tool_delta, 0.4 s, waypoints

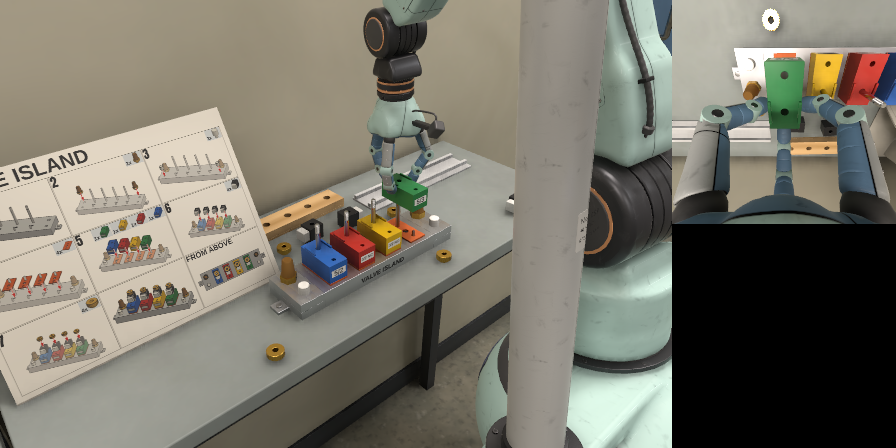R 93 458 859, 4 100 -3, -99 3 -15, 35, tips 0 -26 146, 24 14 146, -20 12 145. Base. Camera 586, -2 54 84, 100 3 0

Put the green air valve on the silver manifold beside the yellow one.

R500500507500500500485t500512495i487488493m506496497 B500500500
